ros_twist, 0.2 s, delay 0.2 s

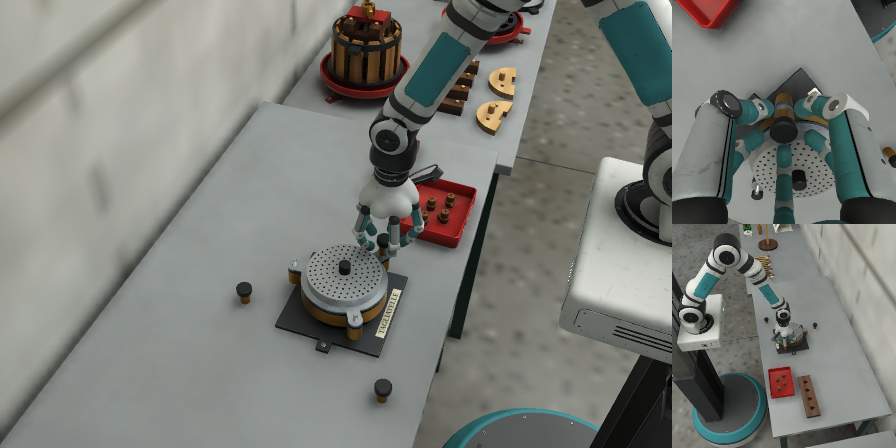R 484 4 112, 0 0 -100, 6 100 0, 46, tips 0 -31 146, 29 -10 147, 18 25 146, -18 25 147, -29 -10 146. Base. Camera 230 870 1010, 27 -67 -69, -92 -39 2

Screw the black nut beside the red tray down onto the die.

twist: {linear: {x: -0.001, y: 0.000, z: 0.001}, angular: {x: 0.00, y: 0.01, z: 1.98}}
gripper: {position: 0.036}
thumb: {thumb_x: 0.000, thumb_y: 0.026, thumb_z: 0.002}
index: {index_x: -0.034, index_y: 0.010, index_z: 0.000}
middle: {middle_x: -0.016, middle_y: -0.025, middle_z: 0.005}
ring: {ring_x: 0.019, ring_y: -0.031, ring_z: 0.002}
little: {little_x: 0.032, little_y: 0.011, little_z: -0.001}
cmd_vel: {linear: {x: 0.000, y: 0.000}, angular: {z: 0.00}}
